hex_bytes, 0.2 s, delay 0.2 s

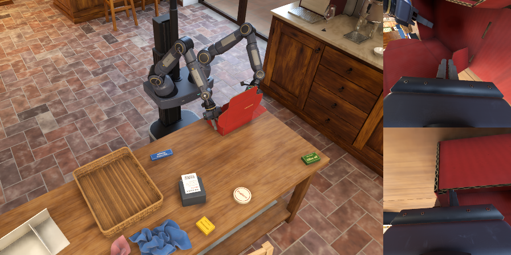R 155 1335 1337, 31 85 -42, 81 0 59, 9. L 345 1273 1461, -40 57 -72, 49 79 36, 5. Base. Camera 2112, 0 71 71, 100 0 0

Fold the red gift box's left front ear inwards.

800800800800800800F649B58047155368988C3EE3800800800
